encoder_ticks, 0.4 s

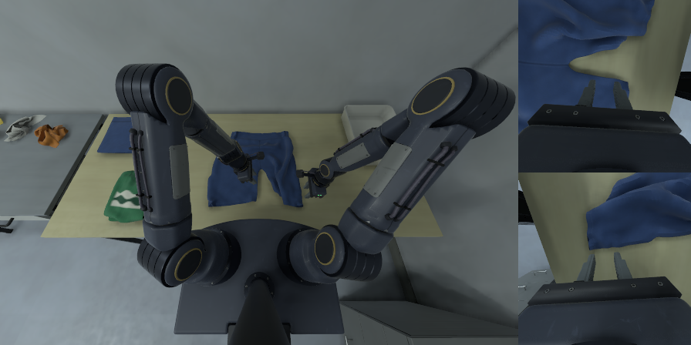R joints 7 37 -7 131 -37 11 -65, 322 -214 96, 0 15 -99, 100 -3 0, 34. L joints -24 50 -13 117 37 17 -107, 384 23 110, 0 -35 -94, -100 -5 2, 33. Torso joints 579. Base. Head 0 62. Camera 38 -1 814, 47 0 -88, 0 -100 0
2129,2468,1969,3542,1629,2179,1308,34,1770,2616,1900,3380,2473,2238,830,33,579,0,0,2048,2047,2752

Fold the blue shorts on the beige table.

2059,2507,1908,3559,1610,2120,1341,33,1743,2673,1969,3359,2499,2183,863,33,579,0,0,2048,2047,2752
